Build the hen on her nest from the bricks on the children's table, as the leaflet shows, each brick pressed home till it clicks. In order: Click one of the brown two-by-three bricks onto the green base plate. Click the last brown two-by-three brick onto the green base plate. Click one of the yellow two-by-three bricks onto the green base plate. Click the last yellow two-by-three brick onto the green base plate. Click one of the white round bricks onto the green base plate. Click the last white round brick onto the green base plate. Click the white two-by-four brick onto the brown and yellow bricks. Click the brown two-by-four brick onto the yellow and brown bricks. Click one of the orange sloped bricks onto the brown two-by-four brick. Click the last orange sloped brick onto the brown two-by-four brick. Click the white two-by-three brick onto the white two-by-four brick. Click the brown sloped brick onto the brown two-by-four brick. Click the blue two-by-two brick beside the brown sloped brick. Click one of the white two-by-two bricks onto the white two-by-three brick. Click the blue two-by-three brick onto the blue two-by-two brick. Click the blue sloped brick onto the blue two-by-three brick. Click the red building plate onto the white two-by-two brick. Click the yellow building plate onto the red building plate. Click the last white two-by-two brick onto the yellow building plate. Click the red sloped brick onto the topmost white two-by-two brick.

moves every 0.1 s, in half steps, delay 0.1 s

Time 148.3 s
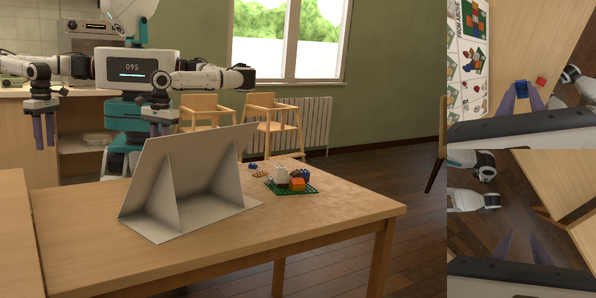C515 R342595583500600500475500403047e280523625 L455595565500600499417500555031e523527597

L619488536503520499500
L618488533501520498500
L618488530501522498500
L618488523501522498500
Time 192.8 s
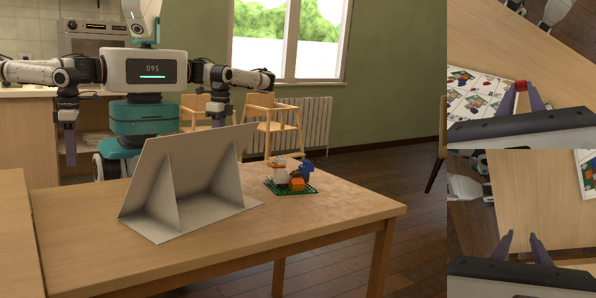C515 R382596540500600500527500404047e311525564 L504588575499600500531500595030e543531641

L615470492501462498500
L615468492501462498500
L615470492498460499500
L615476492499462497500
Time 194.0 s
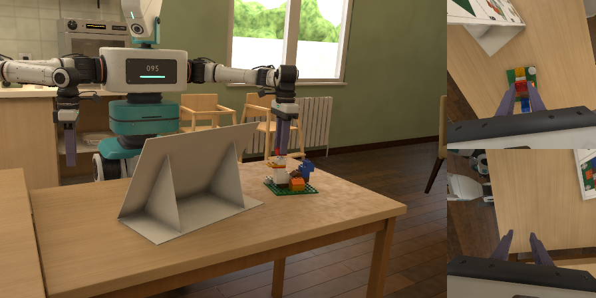C515 R382595541500600500527500404047e311525564 L553588572500600500474500597030e545530647

hold
L498504499500498500500
L498508499
L498510499
L500510500
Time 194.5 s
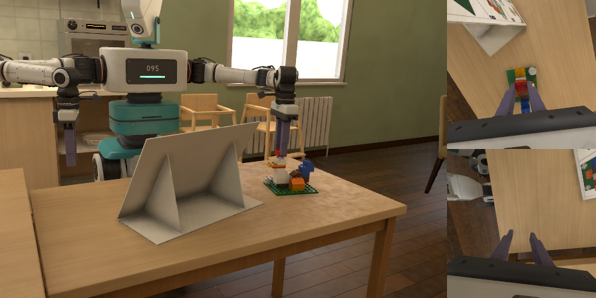C515 R382596540500600500527500404047e311525564 L553589572500600500473500596030e545531647

L500514500
L500518500
L502524501
L503532502
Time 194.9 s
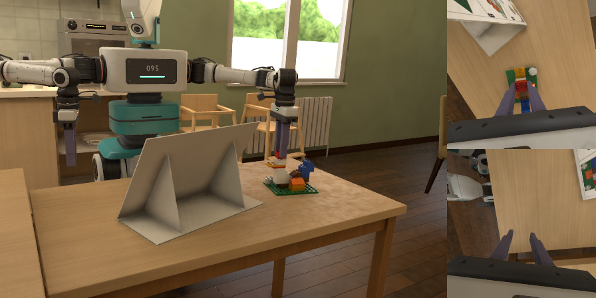C515 R382595541500600500527500404047e311525564 L553591572501600500473500596030e545532647

L503530502
hold
hold
L502516501
L500502500500500500516
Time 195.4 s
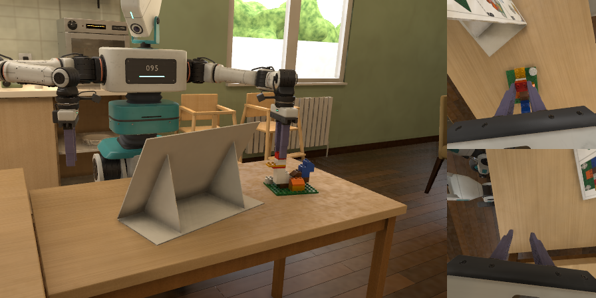C515 R382596541500600500527500404047e311525564 L553592572500600500473500596030e545532647

L500500500
hold
hold
hold
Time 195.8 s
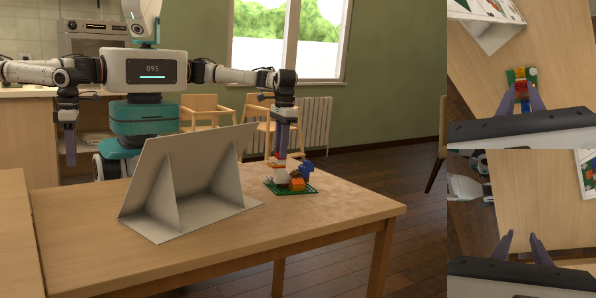C515 R382595541500600500527500404047e311525564 L553592572501600500473500596046e545532647

hold
L500496500
L500482500
L499464502
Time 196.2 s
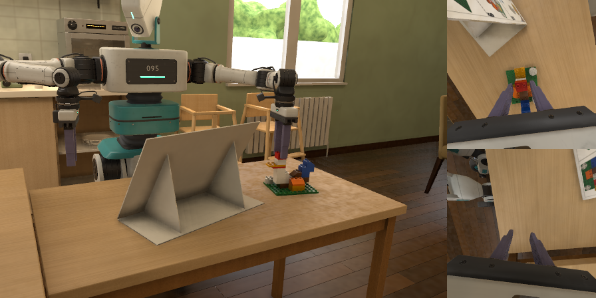C515 R382595540500600500527500404047e311525564 L553590572500600500473501596046e545531647

L490438510502500501500
L481420524
L465430544
L454452560
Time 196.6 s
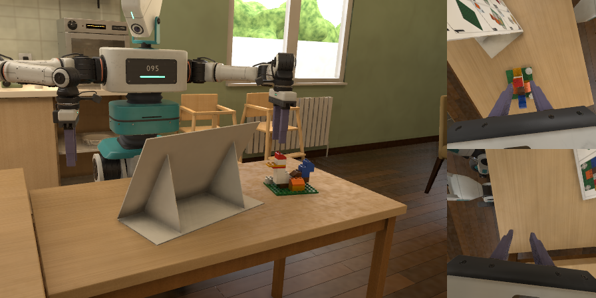C515 R382596540500600500527500404047e311525564 L548575578500600500473500596046e547526651

L454470560
L460480550e510488546
Re500498500 L473486535e506484531
L482492522e503490517
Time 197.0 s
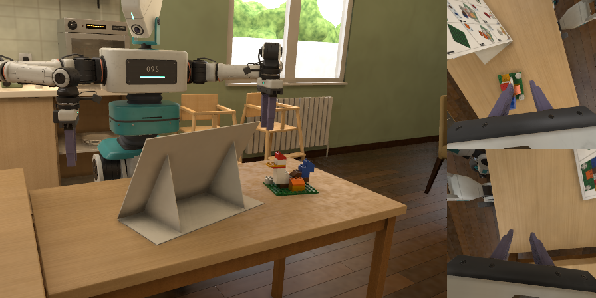C515 R382596541500600500527500404047e311526564 L540569589501600500473501596046e549523661

L492498509e502494508
L498502503
hold
hold
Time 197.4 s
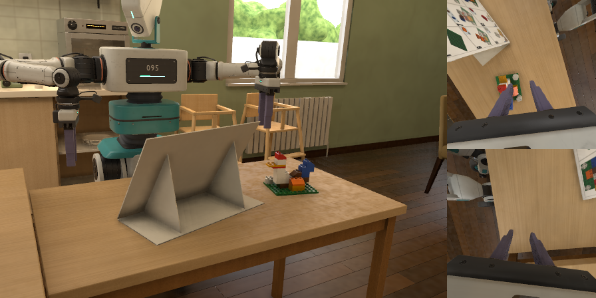C515 R382596540500600500527500404047e311525564 L539569590500600500473500596046e549522661

hold
hold
hold
hold
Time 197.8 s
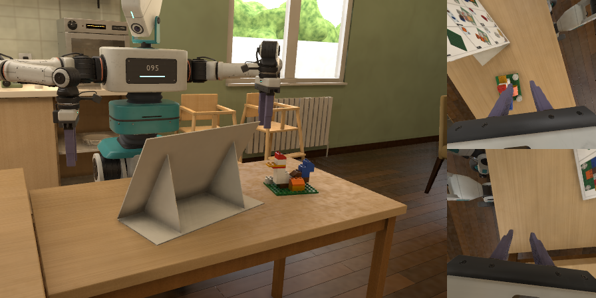C515 R382596541500600500527500404047e311525564 L539569590500600500473500596046e549522661

hold
hold
hold
hold
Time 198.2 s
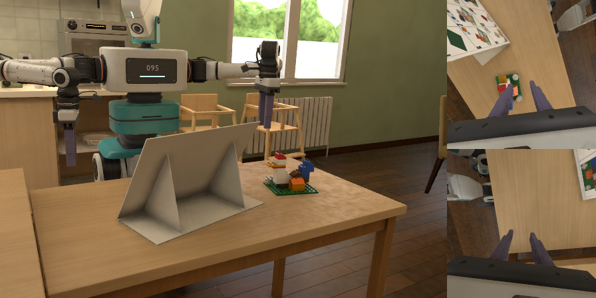C515 R382596541500600500527500404047e311525564 L539569590500600500473500596046e549522661

done
